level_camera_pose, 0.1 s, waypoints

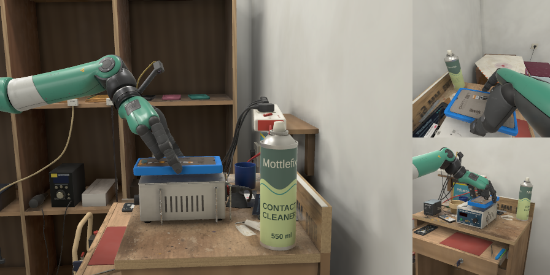R -68 209 912, 56 83 0, 2 -2 -100, 57, tips 21 7 154, 21 112 155, 8 56 78. Camera 340, 0 18 98, 100 2 0
R483552478556583500502498400057t500500500i500500500m500500500

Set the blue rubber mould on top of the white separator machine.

R484555481556583500502498400042t501529498i502472500
